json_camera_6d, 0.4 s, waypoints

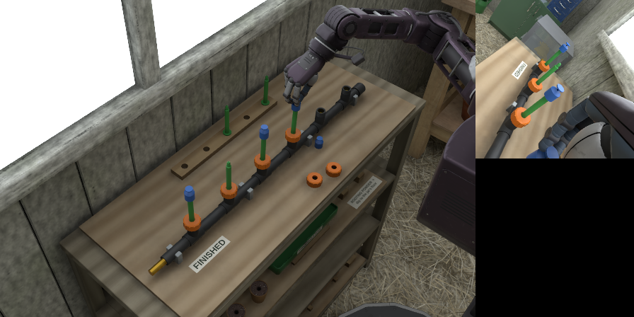R 140 -138 1307, -14 67 73, -77 39 -50, 6, tips 11 28 104, 20 45 105, 5 49 105, -8 36 47, -18 35 43. Base. Camera 1960, 1 -67 -74
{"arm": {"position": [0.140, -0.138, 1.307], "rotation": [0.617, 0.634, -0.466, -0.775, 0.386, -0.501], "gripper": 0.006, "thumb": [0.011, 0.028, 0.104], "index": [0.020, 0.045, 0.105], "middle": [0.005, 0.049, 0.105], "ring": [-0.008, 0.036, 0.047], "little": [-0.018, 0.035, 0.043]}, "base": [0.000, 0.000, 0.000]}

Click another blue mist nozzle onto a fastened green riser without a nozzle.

{"arm": {"position": [0.141, -0.128, 1.321], "rotation": [0.618, 0.631, -0.469, -0.776, 0.390, -0.497], "gripper": 0.000, "thumb": [0.014, 0.041, 0.100], "index": [0.018, 0.038, 0.102], "middle": [0.005, 0.043, 0.102], "ring": [-0.008, 0.036, 0.048], "little": [-0.018, 0.035, 0.043]}, "base": [0.000, 0.000, 0.000]}
